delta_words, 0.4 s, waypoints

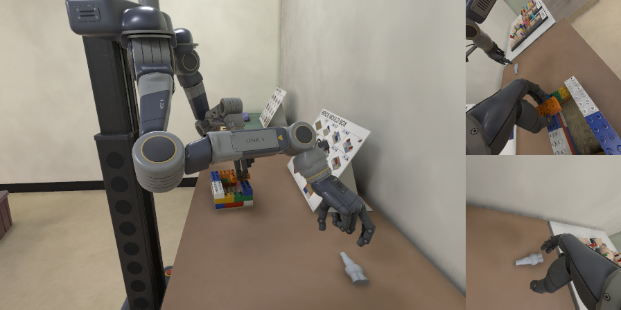R 236 373 530, 0 100 1, 79 0 -62, 71, tips 15 4 124, 23 90 126, 6 90 125, -10 40 66, -22 39 60. L 11 360 862, 5 100 8, -23 -7 97, 26, tips 14 -26 124, 23 -67 125, 6 -67 124, -10 -43 56, -22 -42 51. Base. Camera 465, -1 32 95, 100 3 0

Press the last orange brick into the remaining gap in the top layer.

R right 25 down 32 near 41 cw 13t500499500i500500500m500500500r500500500l500500500 L left 23 down 9 near 44 cw 5 close 15t502478493i499510497m500511495r500500500l501501501
